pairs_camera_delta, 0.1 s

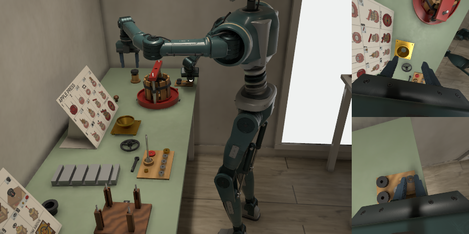R 99 -247 2277, 10 37 92, 99 1 -11, 21. L -228 -259 1731, 3 87 50, 99 3 -11, 62. Base. Camera 973, -4 -86 -51

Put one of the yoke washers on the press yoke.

R: position x=-9 y=-32 z=-25 rotation rx=-2.8 ry=+2.1 rz=+1.5 grip=-21 | L: position x=+0 y=+0 z=+0 | base forward=+0 left=+0 turn_left=+0.0
